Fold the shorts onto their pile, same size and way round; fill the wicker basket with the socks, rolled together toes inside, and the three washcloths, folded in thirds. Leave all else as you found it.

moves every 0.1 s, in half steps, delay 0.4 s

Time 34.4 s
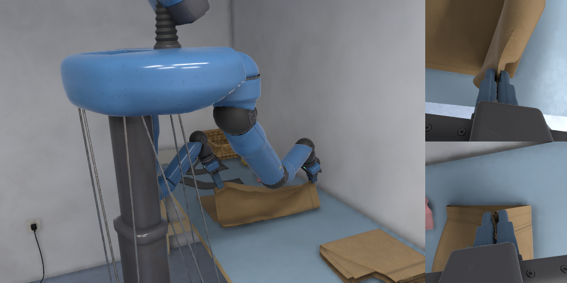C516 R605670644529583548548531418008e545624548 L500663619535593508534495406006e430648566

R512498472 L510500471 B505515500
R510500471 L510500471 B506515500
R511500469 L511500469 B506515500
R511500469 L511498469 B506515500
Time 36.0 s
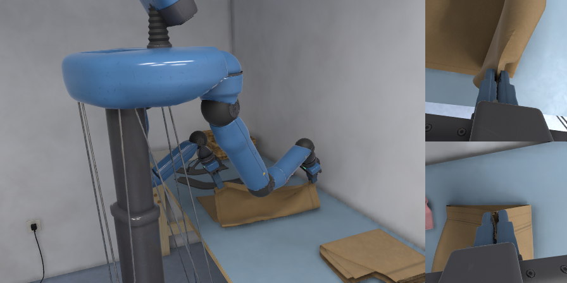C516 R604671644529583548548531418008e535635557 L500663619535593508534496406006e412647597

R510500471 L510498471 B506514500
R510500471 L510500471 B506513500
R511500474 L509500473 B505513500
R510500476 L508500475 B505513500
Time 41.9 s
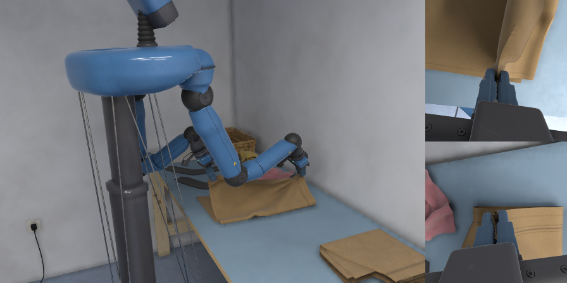C516 R596671668529584547548529417008e516641594 L492664643535593507534494406006e407649655

hold
hold
hold
hold
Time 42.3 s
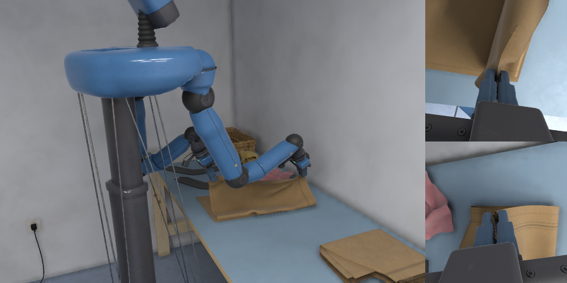C516 R598671663529583548548531418008e515641595 L494663638535593508534496406006e407649656

hold
B500500500
hold
hold
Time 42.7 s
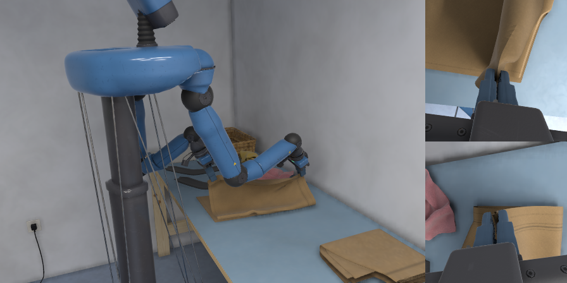C516 R597671666529583547548530418008e515641595 L493663641535593508534495406006e407649656

hold
R497504505496502500500 L495504509496502500500
R495510509490506497500 L492512518489504498500
R495514513486508496500 L488516528485506498500
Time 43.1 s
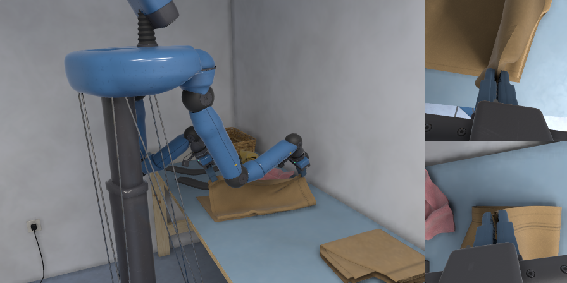C516 R597671665529583548548531418008e515641595 L493663640535593508534495406006e407649656

R492516518486508496500 L482518534482506499500
R492516521484508495500 L482518538479506499500
R492520521481508496500 L482520538479506499500
R492520521481510496500 L483522536479506499500
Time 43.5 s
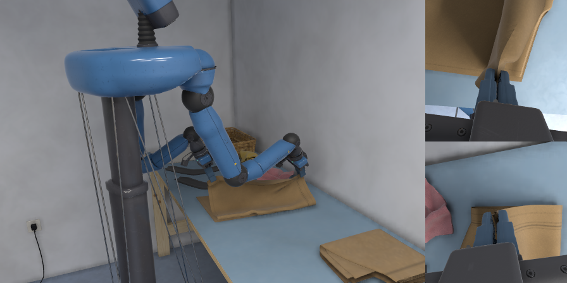C516 R597672667531585543546526415008e515641596 L492665643535594502532490406006e403649657

R492520518481510496500 L482522534480506498500
R491518515481508496500 L484522530480506498500
R494516515484508495500 L486522527482504499500
R495518513484508495500 L489522526483504501500
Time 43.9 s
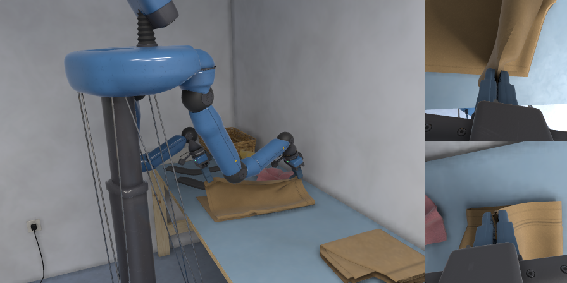C516 R595677671536589529541513410008e515639601 L488670651535593486527475407006e395648654

R496520511483508497500 L490524522483504501500
R496520511483508497500 L491526520483504501500
R496518511484508495500 L491528520485502502500
R496518511484506495500 L491530520485502502500
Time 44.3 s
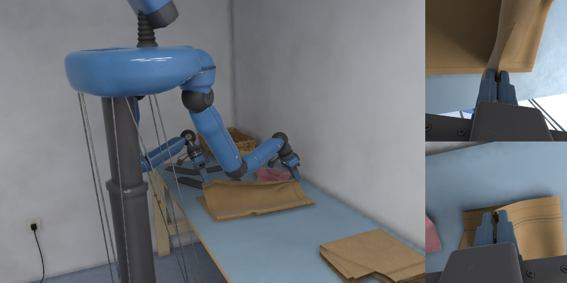C516 R593681675540590515535500406008e515637607 L485675658535589471523462411006e393647648

R497518510484506495500 L492530518483504501500
R497520510485508498500 L494528518483502501500
R498520511485508498500 L494526518485502502500
R498516511488506497500 L494524515486502504500
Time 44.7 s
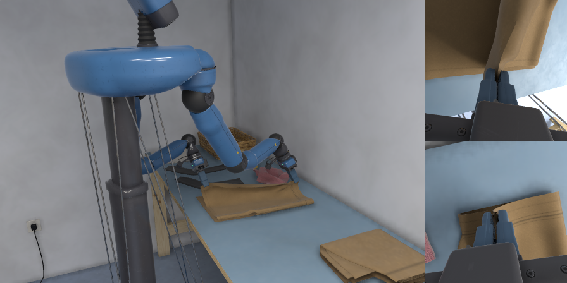C516 R593685677543590501529487405008e516633614 L483681663533585459522451416006e396647646

R498512508489504496500 L496522511489502503500
R497510505490504497500 L495518509492500502500
R498508503494502499500 L496512507493500500490
hold
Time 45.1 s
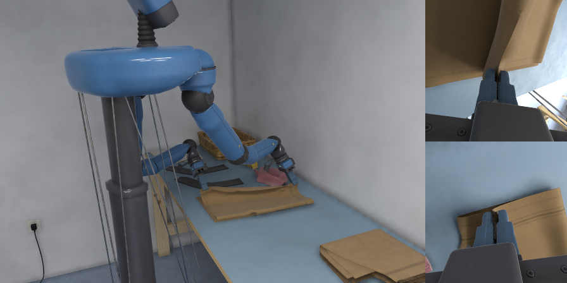C516 R592690680545589488524475406008e519627622 L482687666531579448521441422006e401648646

R500500500498500499500 L499502502
hold
R500498500
L498498499
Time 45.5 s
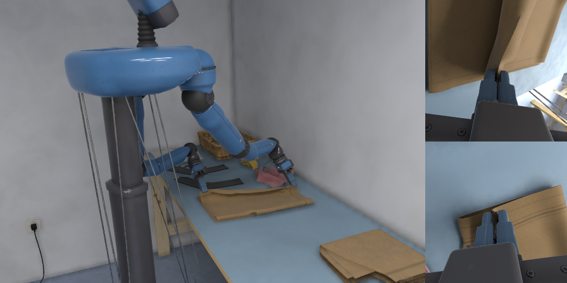C516 R592692681546587482521469407008e520622627 L481690668530576443521436426006e404649648

hold
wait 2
R499504502 L498506503493500500500
R499510506499500497500 L497510510488502497500
R497514510500502496500 L495512513484502495500
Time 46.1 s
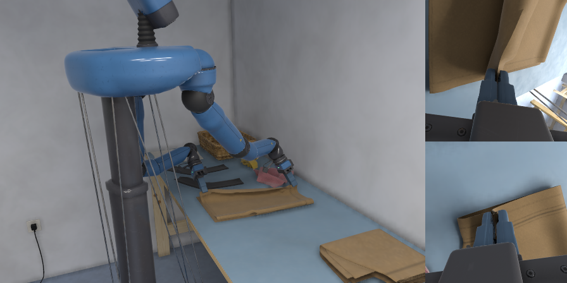C516 R592692681546586481521468407008e520622628 L481691668530576443521436426005e404649648

R496514511500502496500 L494514515481502496500
R496514511500500496500 L494516515480502495500
R496514511500500496500 L494516515481502496500
R498512508 L494512510485502498500
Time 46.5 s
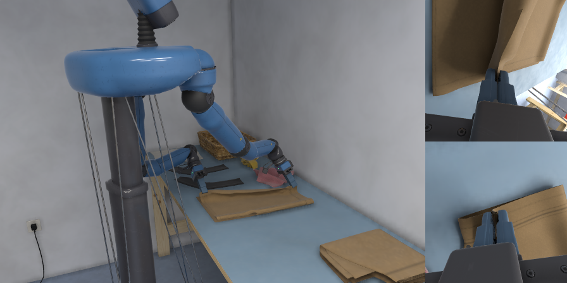C516 R591693681547586481520468407008e521621629 L481692670531572438519432430005e406649649

R497508505499500497500 L495508509488500497500
R498504503 L497504505
hold
hold
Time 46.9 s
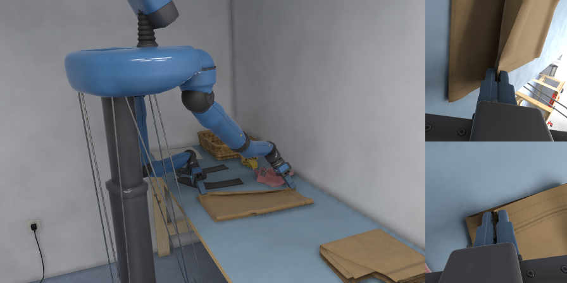C516 R590697684550584480518467407008e521617633 L479696673532562428516422440005e410649653

hold
hold
R500500500500500500506 L500500500500500500510
R500498500500502500518 L499498502500500500521
hold
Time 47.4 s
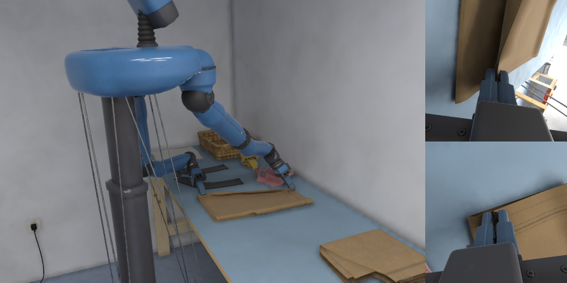C516 R590698685551584480518467407008e522614635 L479696674533558426515419443005e412649655

R499498502500500500520 L496496502500500500523
R497496501 L497494505501500498500
R496492502 L497494510504500498507
R494490503501498498500 L495492513508500495500
R494484506 L493488517510500494500
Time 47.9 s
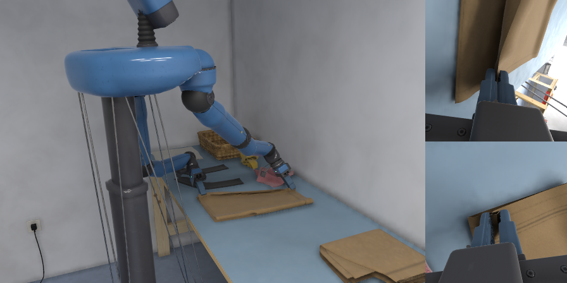C516 R590697685551584480517467407020e522614636 L479696674533558426515419443009e412649655

R491482507503500499500 L492486521511500493500
R490478508503500499504 L491484523514498492500
R488480505503498499500 L492484521516498493500
R489478507503498499506 L492482521516498493504
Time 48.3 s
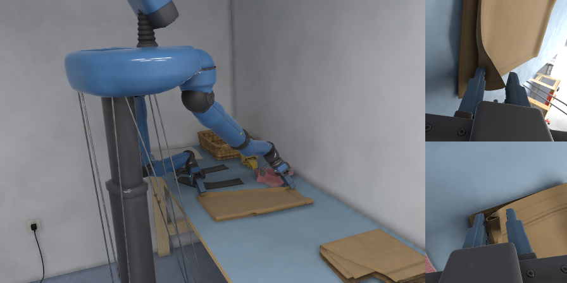C516 R590696685551584480518467407028e521616634 L478695676534560427514421441030e411649655

R486474508504498500500 L491478523517498494500
R484468511506498501500 L490472524520496493507
R480466514507496504500 L489466526524494495500
R479460516510494503505 L489460526526492495500
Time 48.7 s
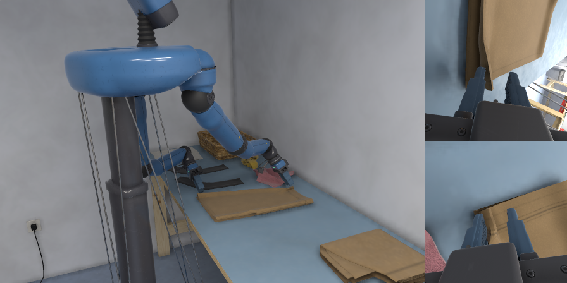C516 R588692687552584482519469407032e518621631 L476692681538565434510426433030e410649653

R477460515510494503500 L491458527528492496500
R478462513510496503500 L490460524525492496503
R484468511510496503500 L492466521520494498500
R488478509505496503500 L495474516515494498500
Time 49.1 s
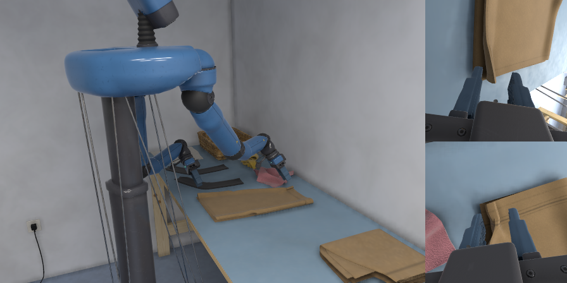C516 R584685690551585487521473406034e515625628 L474686686543572446509437423037e408649649

R492488505503498502500 L497486510510496499500
hold
hold
hold
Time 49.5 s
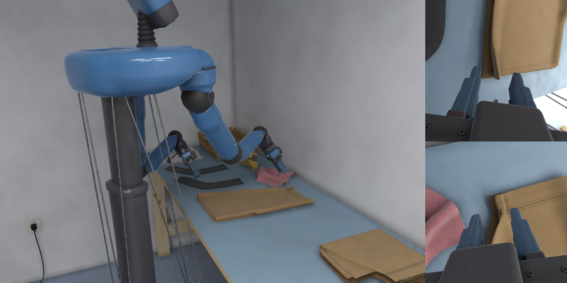C516 R580677692549587496525481405039e512628625 L472677692548580463513452413040e406648645

B500500497
B499502489
B498504478
B496507466
B495508456
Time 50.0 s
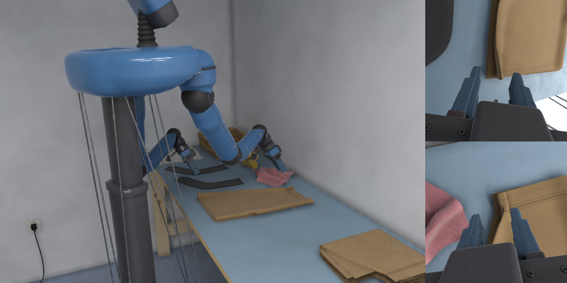C516 R579676693548587498526483405039e511629625 L472676693549581468514456411040e406648644

B495510446
B495511438
B494513432
B493514427
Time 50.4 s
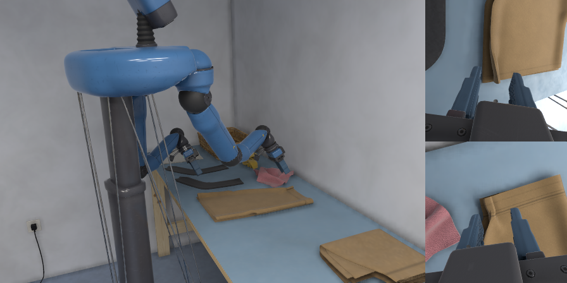C516 R583676684548587494520483404039e511629620 L476676691547581465508456411040e407648646

B493514423
B493514423
B493514424
R500500500 B493514426
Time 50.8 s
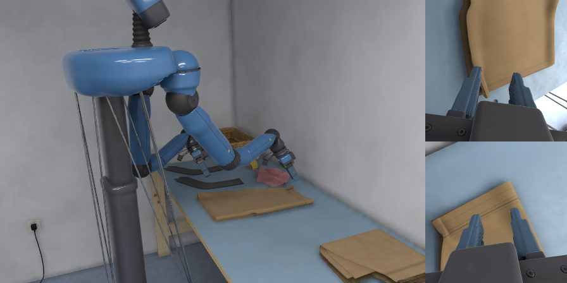C516 R590676658546587486502483402039e508629608 L486676684539581457492456411040e411648653

B494513431
B495512437
B495510445
B495508453
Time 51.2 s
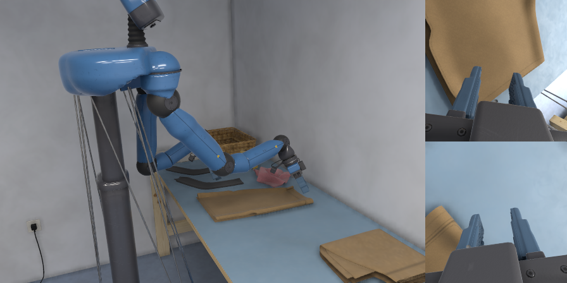C516 R593675622542587475479483404039e501629593 L498676672528581449471456415040e417648659

B496506464
B498504475
B499502487
hold
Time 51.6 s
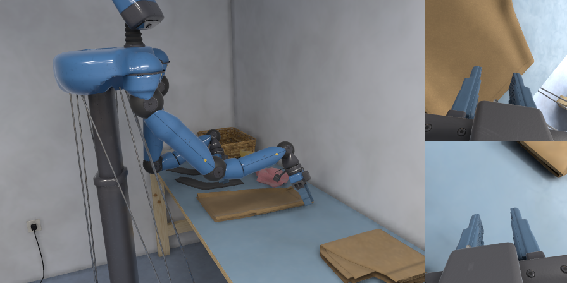C516 R588676593536587468461483410039e493629582 L505676660518581444455456422040e423648664

hold
hold
hold
hold
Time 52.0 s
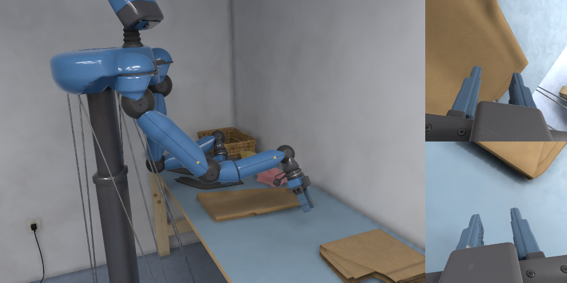C516 R585675581534587465454483413039e489629578 L507675655513581443449456426040e426648665

R479500508503494502503 L515500506503494499500
R459502518504488505500 L533500515506486497503
R446506524506484506500 L542498520509482496500
R438506526508482507506 L546498525511480497504
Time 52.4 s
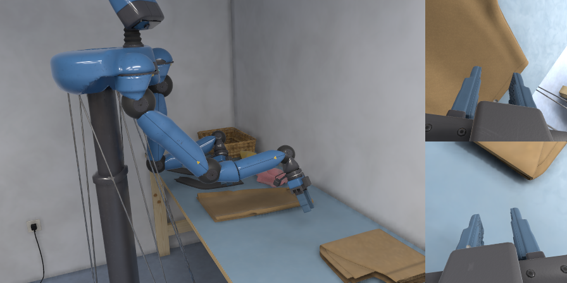C516 R585676581533587465454483413039e489629578 L507676655513581443449456426040e426648665

R431506526507480509500 L552498526512478495500
R427506529508478510500 L555498528514474496500
R421506532508478510500 L561498531514472496500
R418508533508478510503 L562498532514474496504
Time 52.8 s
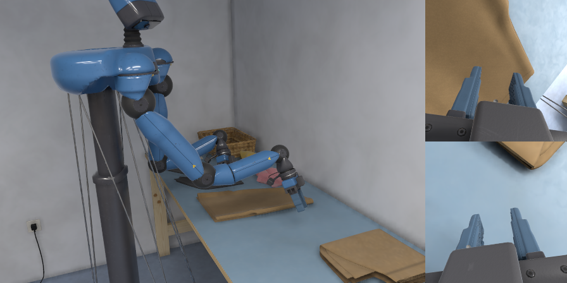C516 R578676585534589470461484409041e483633577 L513676658519583448455460420041e428649666

R417508534507478511500 L562498532515474498500
R419508535506478513500 L562498532514472499500
R421508535506478513500 L562498532514474499500
R426508535506478513500 L561498531513476498500
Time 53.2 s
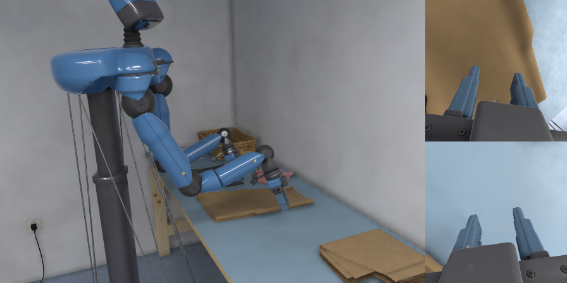C516 R562677591532593481477488403045e470641575 L526675664530587460470469410044e435649668

R431508534505480512500 L557498529512478500500
R436510534503484511503 L555500528510478499503
R440510534504484509500 L557502522509480501500
R444512532504486509500 L560506512508482502500
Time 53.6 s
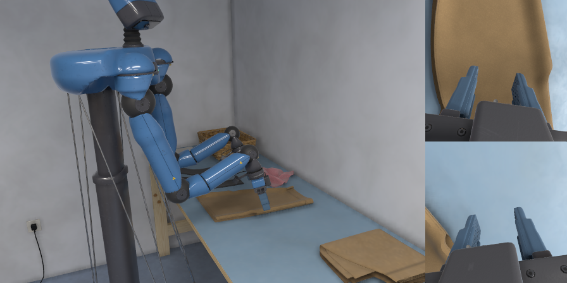C516 R544679599526596491495492400048e459645572 L539675671537590477489480403048e444649670

R446514533501486510500 L564510501508484502500
R446516536501486510500 L570516492507484504500
R446520536501486510500 L574520485504484505500
R446520536501486510500 L575524479504484505500
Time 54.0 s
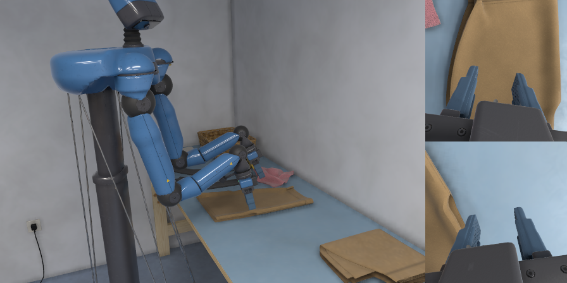C516 R529681607520598497509495401049e451647571 L552675677539591490505487401048e454647671

R449520535501486510500 L576526473506484506500
R452520534499488509500 L577526469504486505503
R453520533499488509500 L572526468504486505500
R457520530499488509500 L568526468503488506500
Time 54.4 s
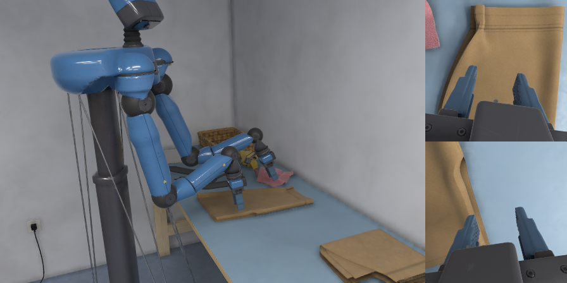C516 R517685614513599500520497402051e447648570 L568679675537593499517492402051e468644671

R463518527500490507500 L562522469501490505500
R467514525500492507500 L555520474502490504500
R473512519499494506500 L543518479502492504500
R479508516500494504500 L532512484501494503500
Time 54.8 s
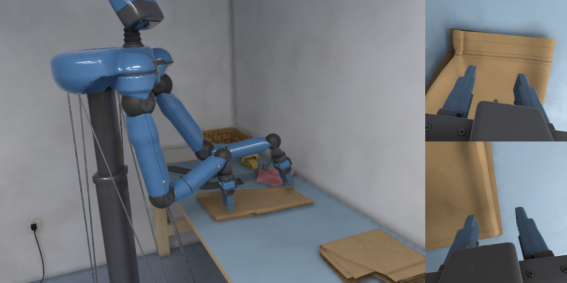C516 R507689622506600500530498405051e445648570 L584685669532594507529497404054e485635667

R488504509 L517504491
L505500496
hold
hold
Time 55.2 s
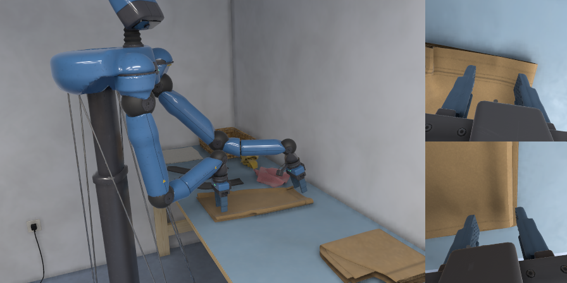C516 R499693627501600500536499407051e444648571 L596690663528595511536500407054e501623663

R500504500 L500504500
R501510498 L500510500
R501512498 L501514498
R500514500 L499518497
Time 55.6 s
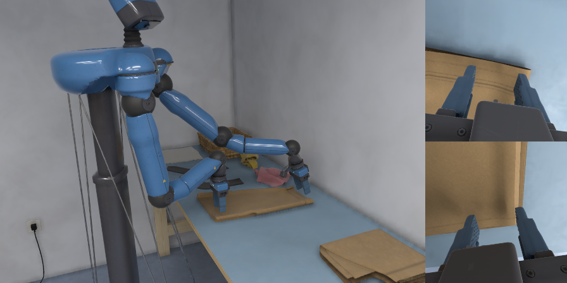C516 R498693628500600500537500407051e444648571 L599691662527596511537500407054e504619662

R500516500 L500518496
R500518500 L500518496
R501518498 L500520496
R501516498 L498522496
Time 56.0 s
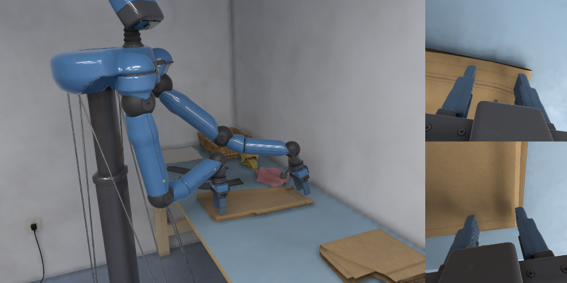C516 R498695628500600500537500407051e444648571 L599693662527596511537500407054e505619662

R500516500 L499518497
R500514500 L499516497
R500512500 L499512497
R501508498501502498497 L499510497
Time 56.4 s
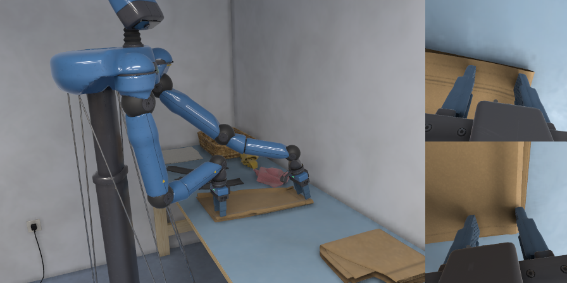C516 R498699628500600500537500407051e443648570 L599697661527596511537500407054e507616662

hold
R501504498500500500500 L498508499500500500500
R500504500499500502496
R500504500499500502490
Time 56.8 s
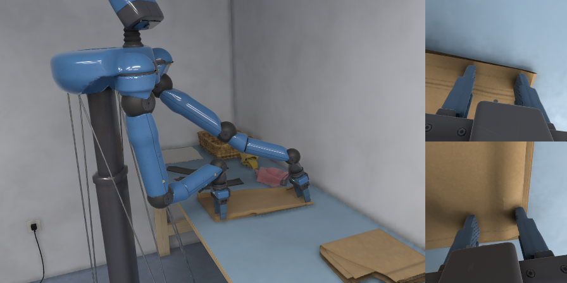C516 R498702628500600500537500407051e443648570 L599700660528596511537500407054e509613661

R501504498500500500503
hold
hold
hold
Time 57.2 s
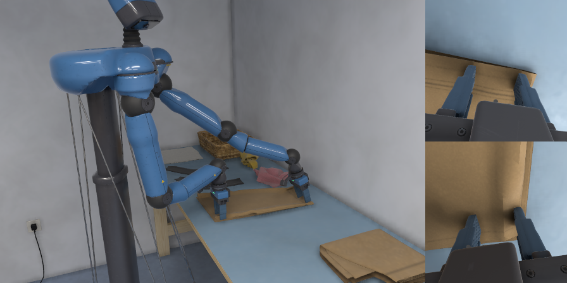C516 R498702628500600501537500407047e443648570 L599701660528595511537500407054e510613661

hold
R500504500499500502495 L496508502500500500494
R499504502499500502490 L497508505500500500490
R498504503 L497508505
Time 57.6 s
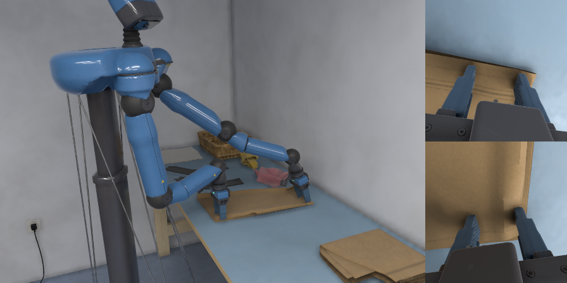C516 R498702628501600501537501407050e443648570 L599701660528595511537500407054e510613661

R499504506498500499490 L496508507501500503490
R499502506498500499493 L495506509501500503490
R499502506500500500490 L494506510500500500490
R499504506 L494506510500500500490
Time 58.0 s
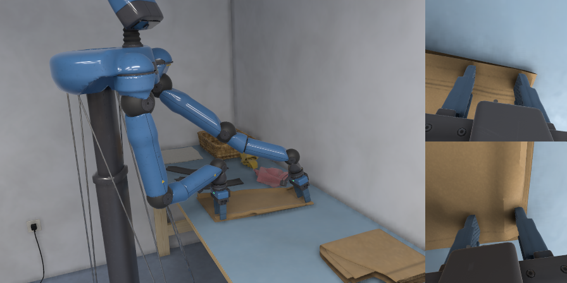C516 R498702628500600501537501407048e443648570 L599701660529595511537499407054e509614661

R498502508500500500490 L495506509500498500490
R498502508500500500490 L495506509499498502490
R499502506499500502491 L495506509501500503490
R499502506 L495506509502500501491
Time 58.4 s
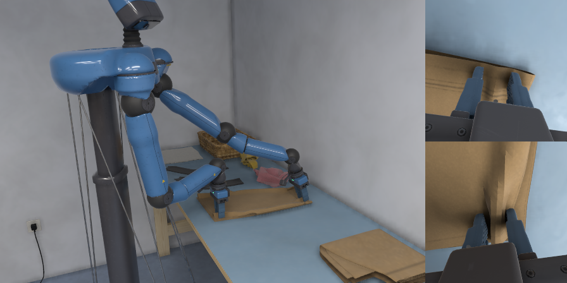C516 R498702629500600500537500407028e443648571 L598701662528595511537499407034e508616662

R497502505500500500494 L496506507500500500492
R497502505500500500494 L496504507500500500495
R497500505500500500495 L496504507
R498500503500500500495
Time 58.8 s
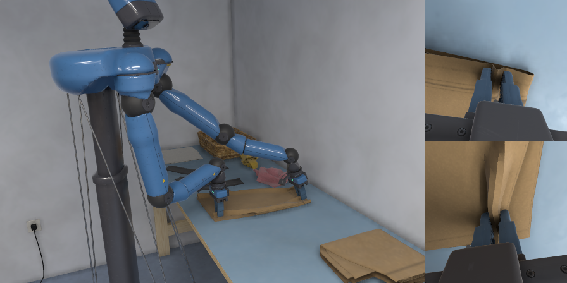C516 R497702631500600500537500407012e444648571 L598701663528595511538499407015e507617663

R499502502
hold
hold
R501502498500500500506 L499506502
